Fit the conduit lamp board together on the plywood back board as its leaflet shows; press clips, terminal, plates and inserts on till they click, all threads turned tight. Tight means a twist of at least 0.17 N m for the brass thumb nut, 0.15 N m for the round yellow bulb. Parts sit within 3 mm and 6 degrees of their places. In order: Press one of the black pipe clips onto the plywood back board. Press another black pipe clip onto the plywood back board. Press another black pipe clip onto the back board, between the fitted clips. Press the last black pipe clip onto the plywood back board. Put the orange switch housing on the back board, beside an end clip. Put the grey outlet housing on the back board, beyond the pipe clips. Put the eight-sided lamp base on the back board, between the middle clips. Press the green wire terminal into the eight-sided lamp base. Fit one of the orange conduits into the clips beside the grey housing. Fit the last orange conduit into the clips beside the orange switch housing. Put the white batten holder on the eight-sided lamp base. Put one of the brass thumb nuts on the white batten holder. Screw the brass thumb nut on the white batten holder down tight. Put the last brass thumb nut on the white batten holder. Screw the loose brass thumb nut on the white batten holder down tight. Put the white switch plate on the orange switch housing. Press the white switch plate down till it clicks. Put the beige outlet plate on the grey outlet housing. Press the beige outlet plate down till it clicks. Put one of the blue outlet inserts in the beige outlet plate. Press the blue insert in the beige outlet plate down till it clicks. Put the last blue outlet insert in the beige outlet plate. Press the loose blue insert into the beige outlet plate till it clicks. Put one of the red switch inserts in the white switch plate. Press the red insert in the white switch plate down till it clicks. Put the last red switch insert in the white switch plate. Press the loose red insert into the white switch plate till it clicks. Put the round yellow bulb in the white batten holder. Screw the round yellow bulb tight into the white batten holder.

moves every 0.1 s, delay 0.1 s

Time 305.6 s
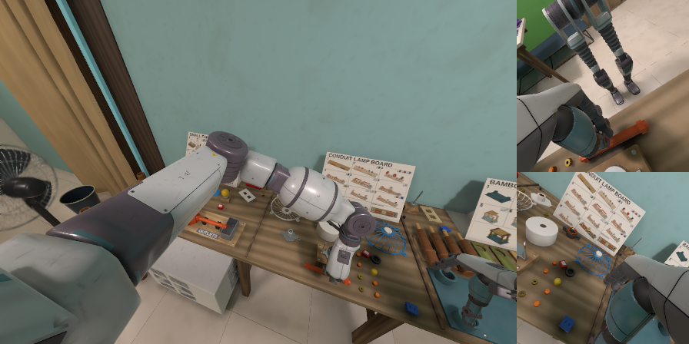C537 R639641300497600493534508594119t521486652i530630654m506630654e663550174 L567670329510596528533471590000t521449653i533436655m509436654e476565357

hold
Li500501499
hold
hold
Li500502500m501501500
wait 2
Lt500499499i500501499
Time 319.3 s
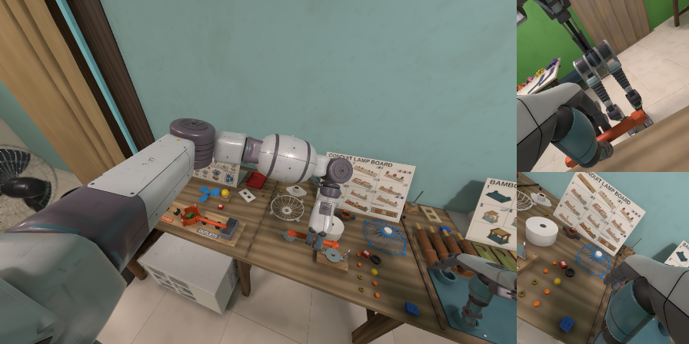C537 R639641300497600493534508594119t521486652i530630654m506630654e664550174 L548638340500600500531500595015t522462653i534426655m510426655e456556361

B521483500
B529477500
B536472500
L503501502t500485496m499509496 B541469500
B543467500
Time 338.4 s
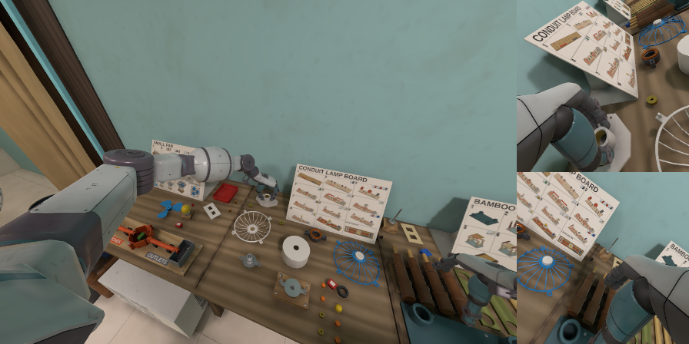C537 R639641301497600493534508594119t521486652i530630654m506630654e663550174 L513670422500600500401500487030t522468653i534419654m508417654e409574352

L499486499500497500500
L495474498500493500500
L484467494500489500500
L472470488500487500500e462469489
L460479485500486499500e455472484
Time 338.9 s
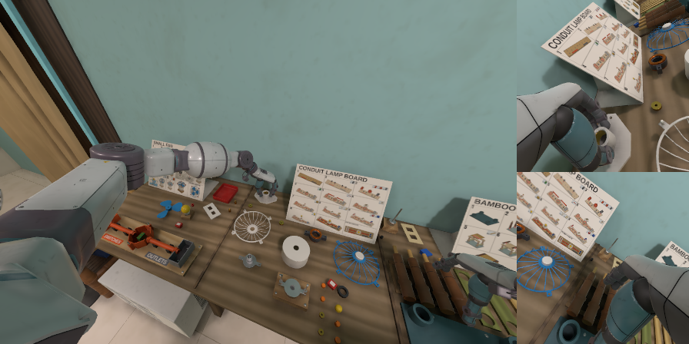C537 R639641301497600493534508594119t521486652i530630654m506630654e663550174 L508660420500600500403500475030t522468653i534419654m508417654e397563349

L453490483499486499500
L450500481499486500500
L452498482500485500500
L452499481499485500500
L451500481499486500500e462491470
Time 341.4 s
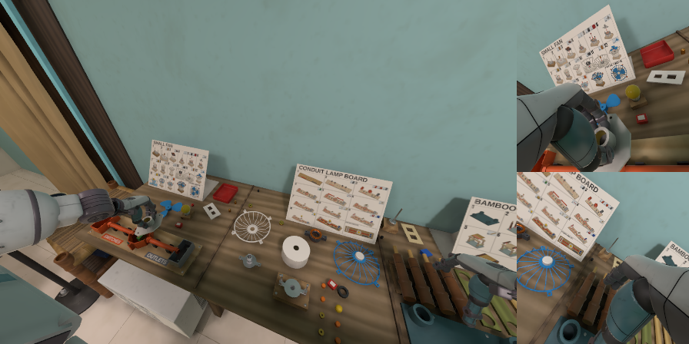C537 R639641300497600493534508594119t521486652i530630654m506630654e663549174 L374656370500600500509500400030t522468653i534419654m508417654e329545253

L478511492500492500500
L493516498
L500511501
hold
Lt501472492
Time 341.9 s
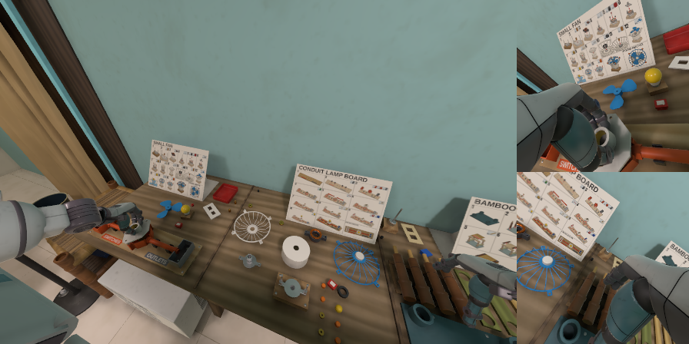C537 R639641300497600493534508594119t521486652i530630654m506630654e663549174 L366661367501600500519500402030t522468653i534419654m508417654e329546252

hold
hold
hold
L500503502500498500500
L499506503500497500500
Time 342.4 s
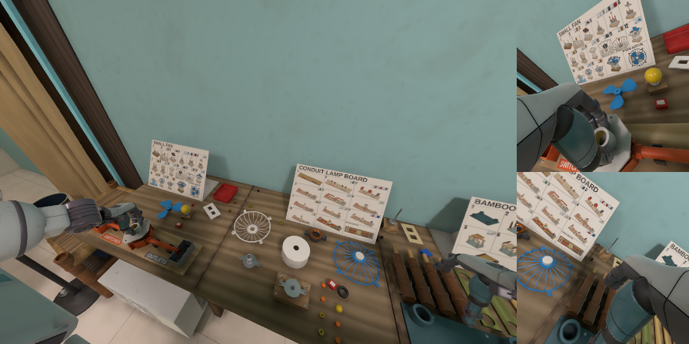C537 R639641300497600493534508594119t521486652i530630654m506630654e663549174 L366661367500600500519500402030t520468653i533420654m508417654e329546252

L498507503
L498506502
L499505501
L499507500
L499508501
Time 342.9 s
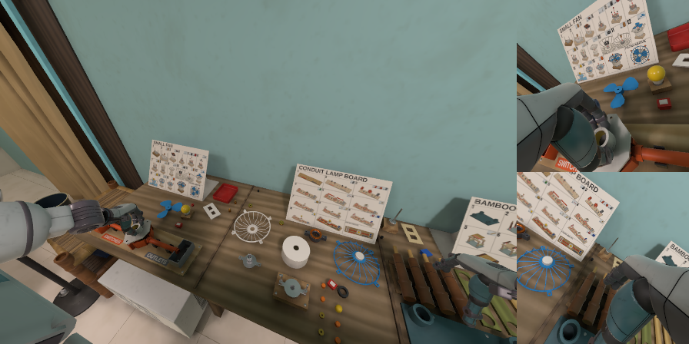C537 R639641300497600493534508594119t521486652i530630654m506630654e663550174 L365664368500600500521500402029t520469653i533420654m508417654e329547255

L500507500
L501506500
L501505500
hold
hold
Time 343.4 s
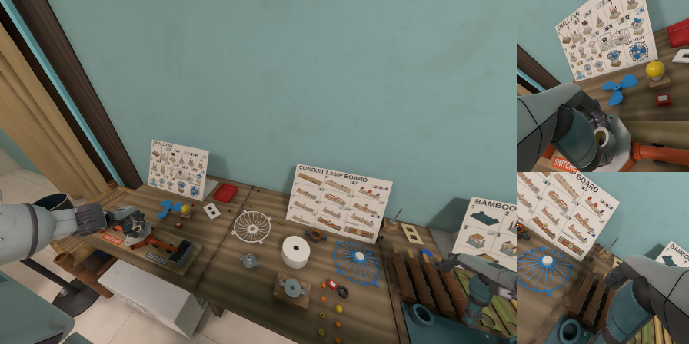C537 R639641300497600493534508594119t521486652i530630654m506630654e663549174 L365667368500600500521500402029t520469653i533420654m508417654e329548257

hold
Lt504472491
Lt503479494i499510497m500510496
Lt501493499i500503499m500504499
Lt500501500i500499500m500500501
Lm500499500
Li499499500
Lt500501500m500499499
Lt500503500i500497500m500497500
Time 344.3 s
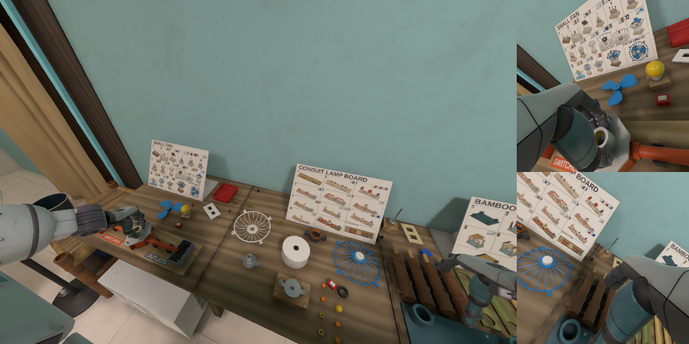C537 R639641300497600493534508594119t521486652i530630654m506630654e663549174 L365668368500600500522500402034t520471653i533418654m508414654e329548257

Lt501506500i500490500m500493500
Lt501507500i500487500m500491500
Lt501504500i500492500m500494500
Lm500498500
hold
L500499500t501500500
L500490500
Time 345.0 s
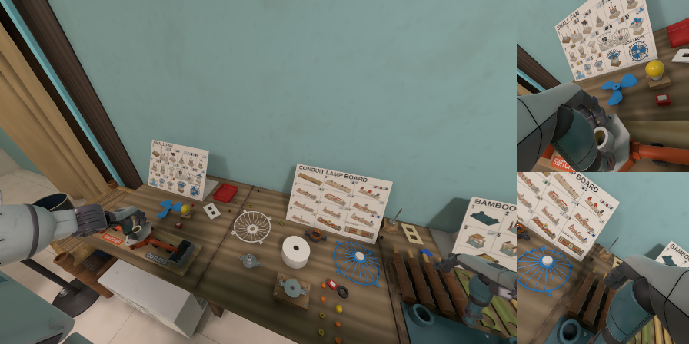C537 R639641300497600493534508594119t521486652i530630654m506630654e663549174 L366668368500600500521500402051t521478653i533407654m508406654e329548257

L500479500e498497486
L500470500e498497483
L499467499e499494484
L500471499e499493486
L500478500e500497491
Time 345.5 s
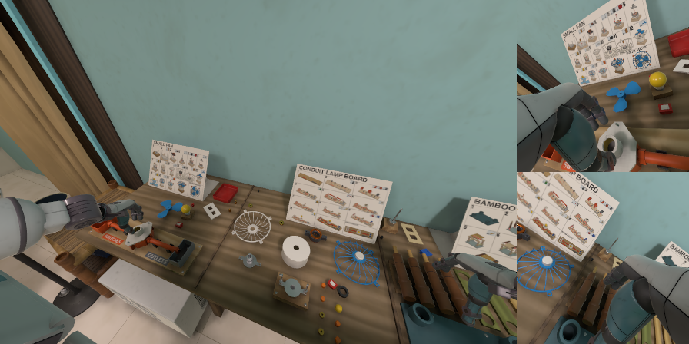C537 R639641300497600493534508594119t521486652i530630654m506630654e663550174 L365654368500600500522500402051t521477653i533407654m508406654e328545249

L500486501
hold
hold
hold
hold
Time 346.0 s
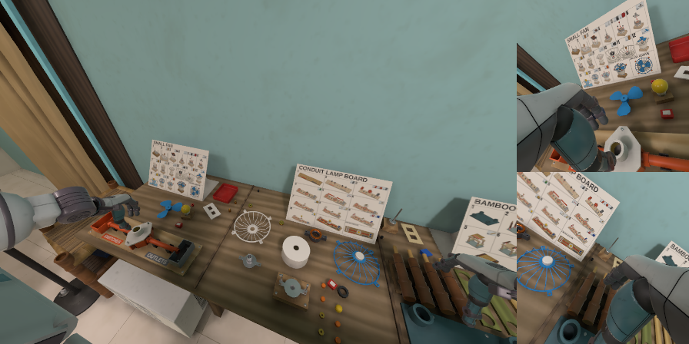C537 R639641300497600493534508594119t521486652i530630654m506630654e663550174 L366650368500600500521500402051t521477653i533407654m508406654e328545247

Lt500504501i499495501m500506498
Lt500515502i496483502m499524485
Lt500524501i493475501m499533465
Lt500527499i490472497m500530448
Lt500522497m501516461
Li495490497m501505477
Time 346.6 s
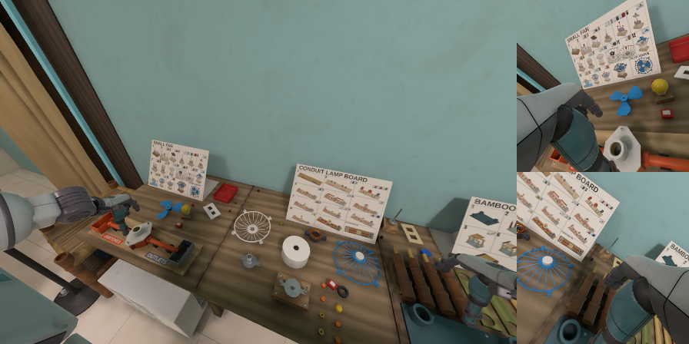C537 R639641300497600493534508594119t521486652i530630654m506630654e663550174 L365650368500600500521500402074t521505654i525377655m508444608e328545247

Lm500501491
hold
hold
L512501506500502500500t500495501i500505501
L525502513500505500500t500491501i500511502
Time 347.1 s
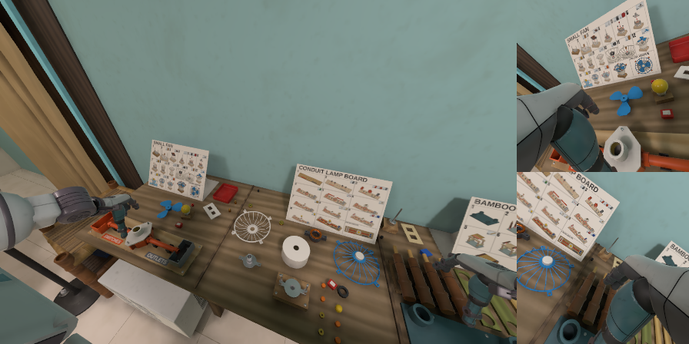C537 R639641301497600493534508594119t521486652i530630654m506630654e663550174 L367650369500600500520500402083t521512652i521372653m508446593e328545249

L537503519500508500500t500489501i500513502
L545504522500509500500t500489501i500512501
L549504523500510500500t500489500i500511500
L549503523500510500500t500489500i500511500
L549503523500510500500t500490499i500511494
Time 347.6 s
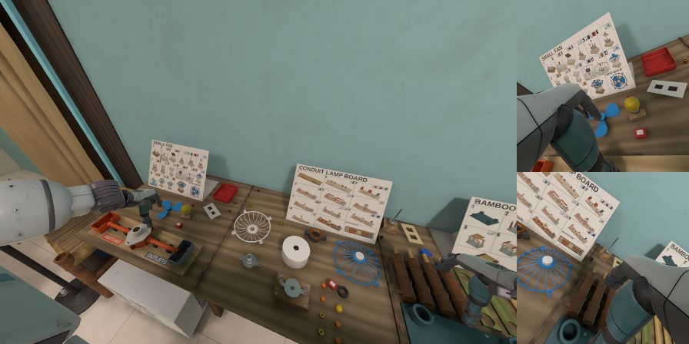C537 R639641300497600493534508594119t521486652i530630654m506630654e663550174 L391652381500600500503500400055t521494653i522392655m508446593e331547269

L549504523500510500500t500491495i501511489
L548504523500510500500t501489487i502509484
L548503523500510500500t503490483i503508486
L549503523500510500500t502493487
L549504523500510500500t501494492i501504497
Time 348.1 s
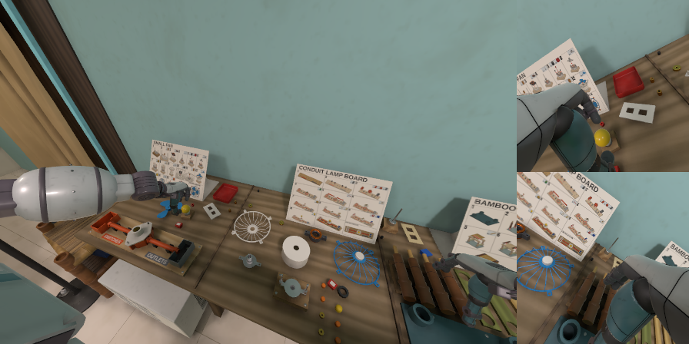C537 R639641300497600493534508594119t521486652i530630654m506630654e663550174 L415653392500600499486499401031t524479639i524408636m508446593e337550288

L549503524501510499500t500495497i500504500e523505542
L549503523501510499500t500497498i500503500e525501542
L549502523500510500500e527503541
L548504523500510500500t500499500e528505539
L548504523501510500500i500501500e530504537
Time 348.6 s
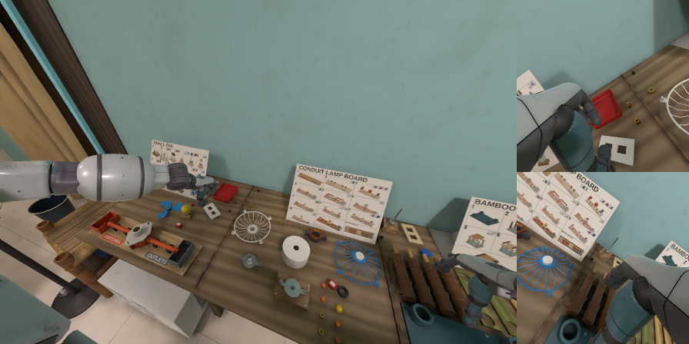C537 R639641300497600493534508594119t521486652i530630654m506630654e663550174 L442655405500600499467499406024t524473633i525412635m508446593e351552311

L548503523501510500500t500497499i500504499m500500498
L549502523500510499500t500499500i500501500m500499500
L548506522500510499500i500499500
L547509523501510500500m500500501e538504533
L544516522501510500500e540505531
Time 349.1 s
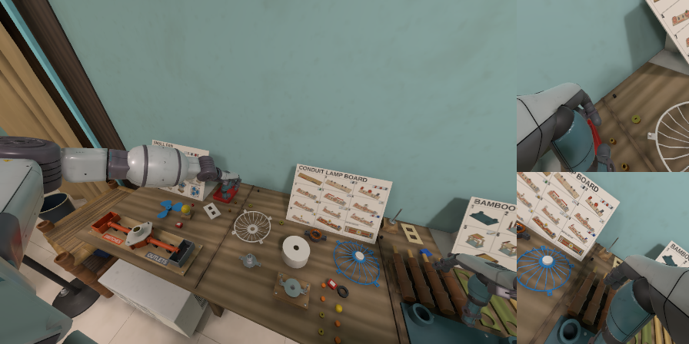C537 R639641301497600493534508594119t521486652i530630654m506630654e663550174 L471659419500600499448499415022t524472634i525413635m508445593e374555335

L535528517501510499500e536511525
L522539510501509499500e530516518
L510538504500506500500e520516511
L502527502501503500500
L498515500501502499500
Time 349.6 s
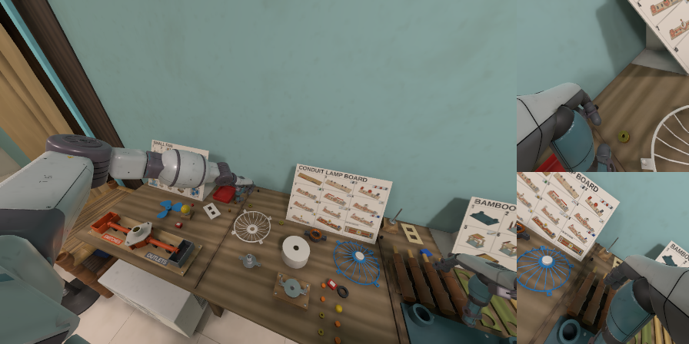C537 R639641300497600493534508594119t521486652i530630654m506630654e663550174 L482676424499600499437499423022t524472634i525412635m508446593e388562344

hold
hold
L500501499
hold
hold
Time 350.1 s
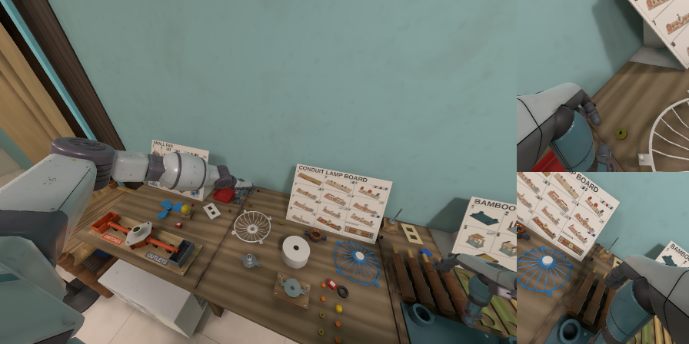C537 R639641300497600493534508594119t521486652i530630654m506630654e663550174 L482677424500600500436500423022t524472634i525412635m508446593e388562344

L506508497
L512517494
L514521492
L513520494500499500500
L508518497
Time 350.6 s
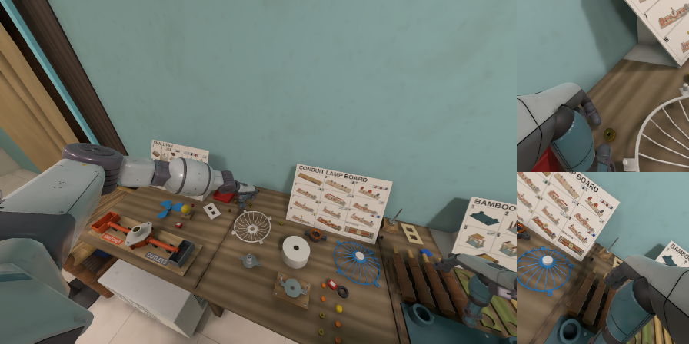C537 R639641300497600493534508594119t521486652i530630654m506630654e663550174 L488685421500600500436500423022t524472634i525412635m508446593e392569345

L502517498e507508502
L500509500e504503501
hold
hold
L500501499
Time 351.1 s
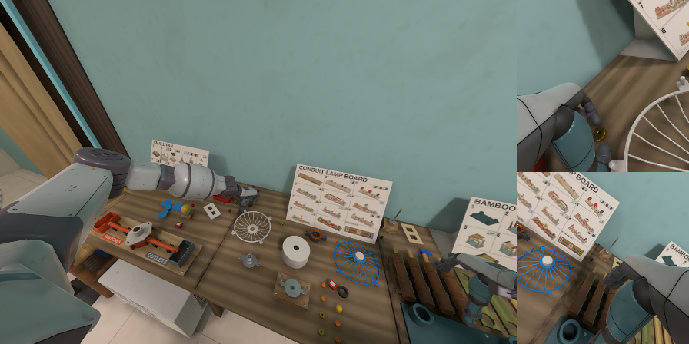C537 R639641300497600493534508594119t521486652i530630654m506630654e663550174 L488689421500600500437500423022t524472634i525412635m508446593e394571346

Lt500498499i500501500
Lt500495499i500505500
Lt500495500
Li500504500
Li500504500
Lt500499500i500504501
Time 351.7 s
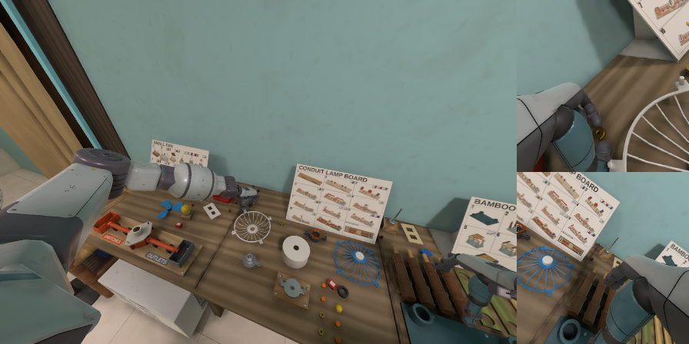C537 R639641300497600493534508594119t521486652i530630654m506630654e663550174 L488689421500600500437500423015t524467633i526417635m508446593e394571346

Lt500498500i500504501
Lt500497500i500504501
Lt500496500i501505500
Li501505500
Lt500500499i500501499
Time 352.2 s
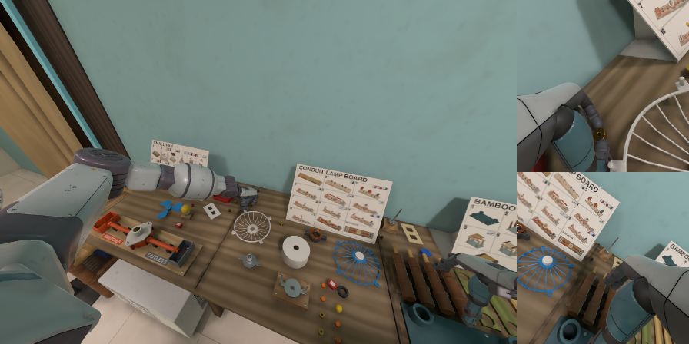C537 R639641300497600493534508594119t521486652i530630654m506630654e663550174 L488689421501600500437500423009t524464634i527423636m508446593e394571346

Lt500498498i500502498m500500497
Lt501496498i501504498m501501496
Lt501496498
L500498500t501495499i501505499m500500496
L500490500m500500496
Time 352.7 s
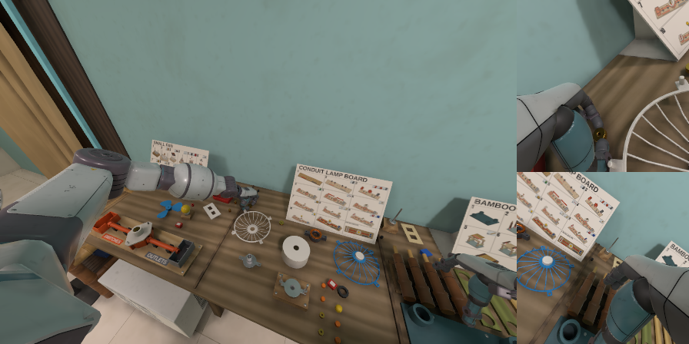C537 R639641300497600493534508594119t521486652i530630654m506630654e663550174 L488689421500600500437500423008t524463633i527423635m509447589e394571346

L500481500i500505498m500500496
L500476500i500506498m500500496
L500477500
L500485501t501495498m500500496
hold
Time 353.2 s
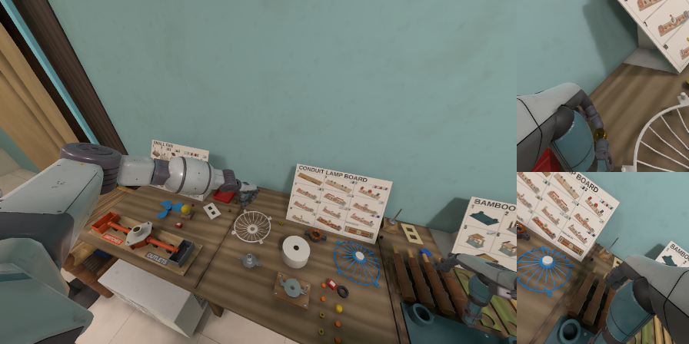C537 R639641301497600493534508594119t521486652i530630654m506630654e663550174 L488679421500600500437500423008t524463633i526424635m509446583e390566345

Lm500499497
hold
L500497500
L499488499500501500500m500499499
L497475499500503500500e493482499
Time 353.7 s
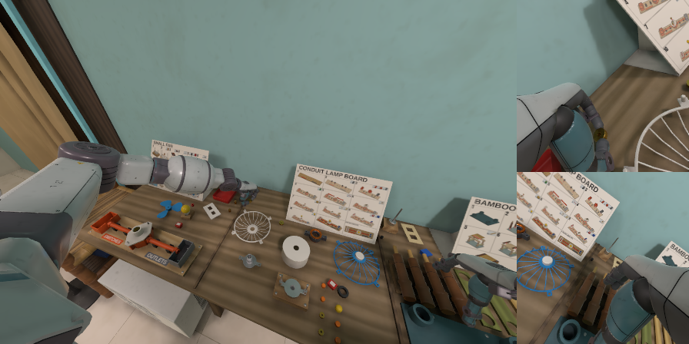C537 R639641300497600493534508594119t521486652i530630654m506630654e663550174 L488678421500600500436500423008t525463633i526424635m509445580e390565345

L490464497500504500500e485474495
L480460493500504500500e476473488
L467468488499504501500
L457478485499504500500
L452491483499505500500
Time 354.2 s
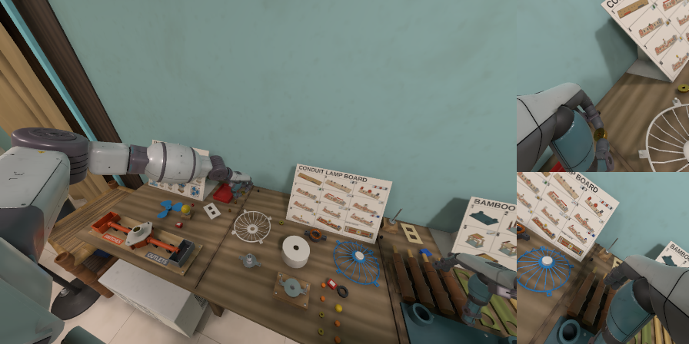C537 R639641301497600493534508594119t521486652i530630654m506630654e663550174 L475659417500600501430500428009t525463633i526424635m509444579e375553337

L450497484499505500500
L449500484499505500500
L449501483499504500500e468496469
L450501482499504500500e470497468
L450500483500505501500e472499467
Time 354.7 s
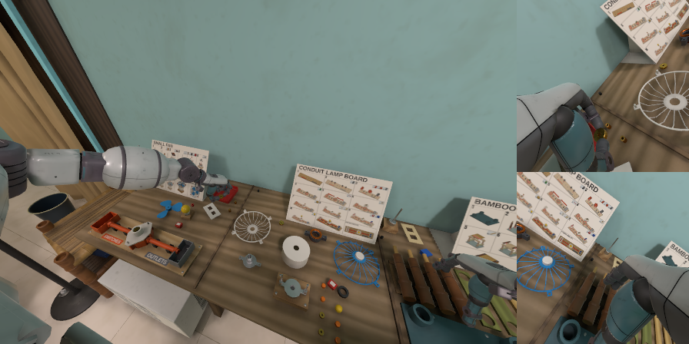C537 R639641300497600493534508594119t521486652i530630654m506630654e663549174 L448658407500600500424500435009t525463633i526424635m509444579e357550319

L449499483500505500500e474500466
L449502482499504500500
L449501483499504500500
L450501483499505501500
L450500484499505501500
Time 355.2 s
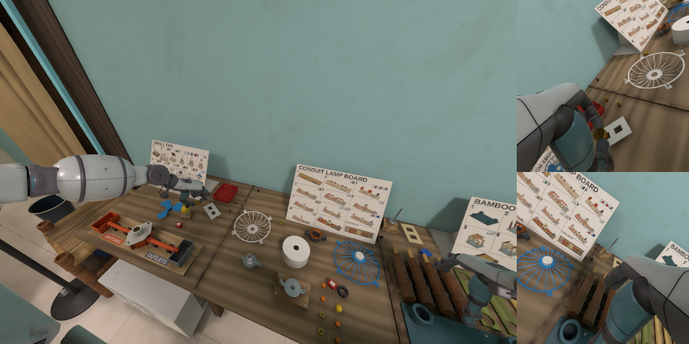C537 R639641301497600493534508594119t521486652i530630654m506630654e663550174 L420658398500600501419500442009t525463633i526424635m509444579e344551301

L450500484499504500500
L450500483499504500500
L450501483499504500500
L450501483499505501500
L451501483499505501500
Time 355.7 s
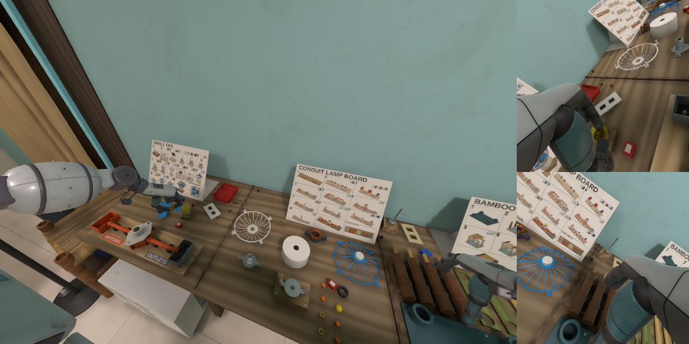C537 R639641301497600493534508594119t521486652i530630654m506630654e663550174 L396658389501600500415501448009t525463633i526424635m509444579e337550288

L451501483500504500500
Re500500500 L452502484500504500500e493502480
L460512487499504501500
L472522491499504501500
L485525495
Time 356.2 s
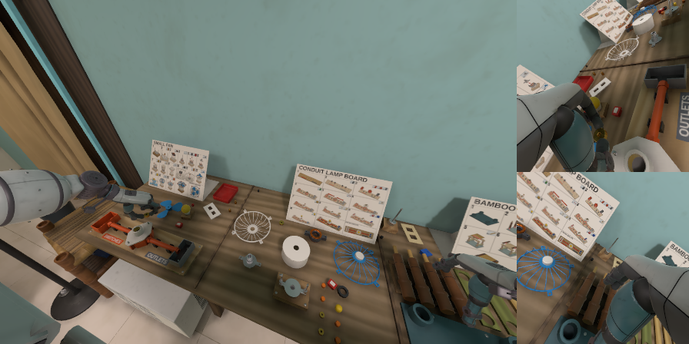C537 R639641301497600493534508594119t521486652i530630654m506630654e663550174 L371663381500600500410500456009t525463633i526424635m509444579e334550279

L496521500
L500512500
hold
hold
hold
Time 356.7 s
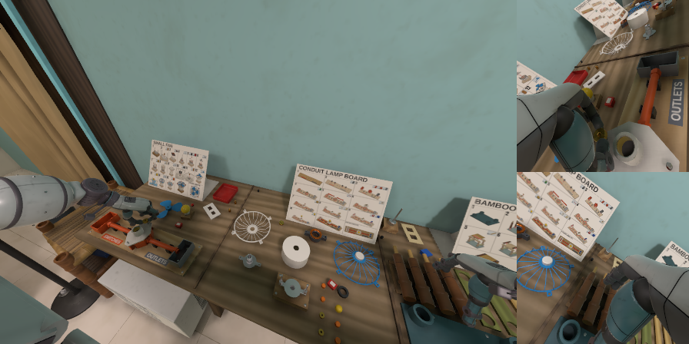C537 R639641300497600493534508594119t521486652i530630654m506630654e663550174 L369669380500600500410500457009t525463633i526424635m509444579e335550281

L500500501500501500500
hold
L501502501
L500503501
L500503502
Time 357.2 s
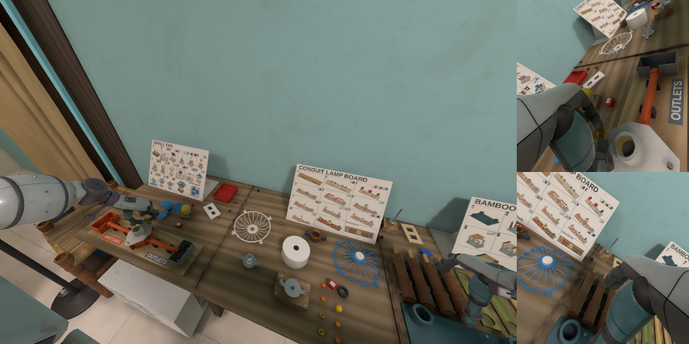C537 R639641300497600493534508594119t521486652i530630654m506630654e663550174 L369670381500600500410500457009t525463633i526424635m509444579e335551282

L501503502
L501504502
L501504502
L501504501
L500503500
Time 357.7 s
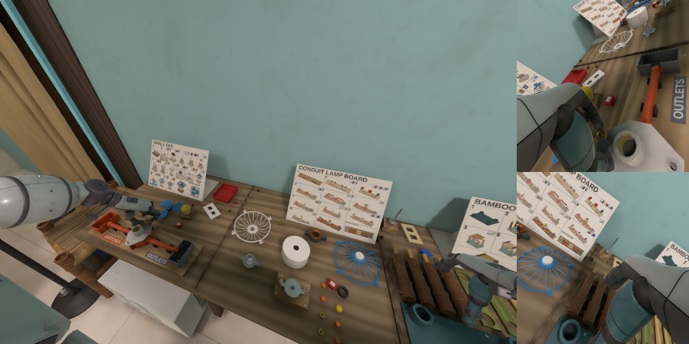C537 R639641300497600493534508594119t521486652i530630654m506630654e663550174 L370672382500600500410500457009t525463633i526424635m509444579e336551284

L500503499
hold
hold
hold
L500502501
